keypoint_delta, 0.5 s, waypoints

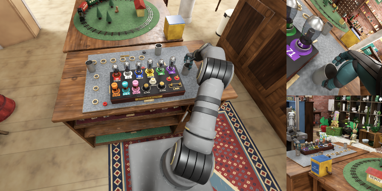R 283 635 662, 0 100 0, -15 0 99, 55, tips 13 5 104, 18 73 105, 3 74 105. Base. Head -9 56. Camera 725, 0 83 56, 100 0 0

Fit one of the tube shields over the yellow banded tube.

R500517499498500514502500488t499504500i500495501m500490500 B500500500
